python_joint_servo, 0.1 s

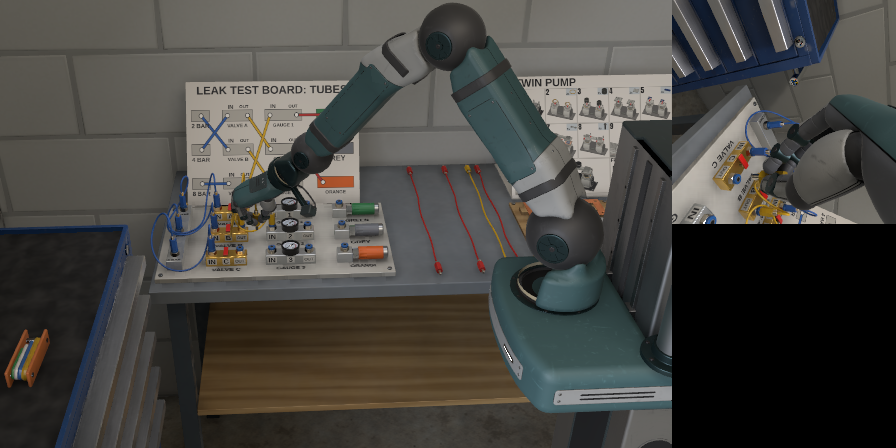R joints 35 32 110 -8 -44, 545 -361 971, -1 -51 -86, 100 -3 0, 3, tips 16 36 124, 23 50 124, 7 57 126. Torso joints 661. Base. Camera 476 1037 1797, -5 -85 -52, -100 6 0
arm.servo_j([0.619, 0.554, 1.917, -0.138, -0.774])
arm.gripper.move(0.003)
arm.move_thumb(0.016, 0.036, 0.124)
arm.move_index(0.023, 0.050, 0.124)
arm.move_middle(0.007, 0.057, 0.126)
torso.move(0.661)
base.move(0.000, 0.000, 0.000)

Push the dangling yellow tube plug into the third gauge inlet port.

arm.servo_j([0.696, 0.594, 1.843, -0.101, -0.753])
arm.gripper.move(0.000)
arm.move_thumb(0.014, 0.047, 0.121)
arm.move_index(0.023, 0.048, 0.123)
arm.move_middle(0.006, 0.049, 0.122)
